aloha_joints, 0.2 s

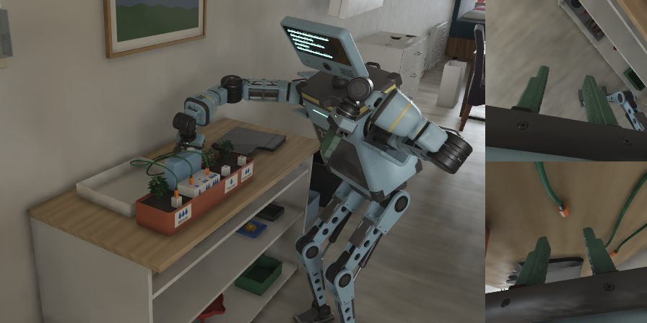R joints 120 36 -108 69 90 -107 -14, 541 -375 67, -39 -39 -83, 71 -70 -1, 42. L joints 150 74 -84 121 -72 97 -153, 419 332 339, 34 -16 -93, -39 -92 1, 43. Torso joints 389. Base. Camera 1331 1457 905, -45 -80 -40, -88 47 5
[2.614, 1.299, -1.462, 2.104, -1.261, 1.685, -2.663, 0.39, 2.089, 0.630, -1.881, 1.204, 1.566, -1.874, -0.245, 0.38, 0.389, 0.000, 0.000, 0.000]

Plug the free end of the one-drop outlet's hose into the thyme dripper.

[2.614, 1.298, -1.462, 2.103, -1.262, 1.685, -2.663, 0.39, 2.075, 0.631, -1.880, 1.202, 1.556, -1.856, -0.247, 0.27, 0.389, 0.000, 0.000, 0.000]
